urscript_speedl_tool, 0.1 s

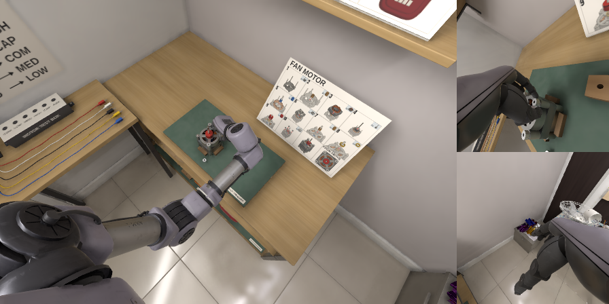R 430 587 -134, 12 94 32, 94 0 -35, 96, tips 15 -12 123, 26 105 124, 5 106 125, -16 106 122, -40 102 103. L -29 731 452, -36 93 6, 16 12 -98, 10, tips 15 -28 124, 22 -63 125, 5 -45 64, -12 -42 57, -28 -40 52. Base. Head 43 63. Camera 833, 0 89 45, 100 0 0

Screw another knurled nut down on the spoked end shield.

speedl(in_tool([0.000, 0.000, 0.000, 0.00, 0.00, 0.00]), a=5) # right
rq_move(0) # right
set_thumb([0.000, 0.000, 0.000]) # right
set_index([0.000, 0.000, 0.000]) # right
set_middle([0.000, 0.000, 0.000]) # right
set_ring([0.000, 0.000, 0.000]) # right
set_little([0.000, 0.000, 0.000]) # right
speedl(in_tool([0.000, 0.000, 0.000, -0.73, -0.27, -1.89]), a=5) # left
rq_move(227) # left
set_thumb([0.000, 0.000, 0.000]) # left
set_index([0.000, 0.000, 0.000]) # left
set_middle([0.000, 0.002, 0.027]) # left
set_ring([0.000, 0.001, 0.022]) # left
set_little([0.000, 0.001, 0.017]) # left
set_base([0.000, 0.000, 0.00])
set_head([0.00, 0.00])
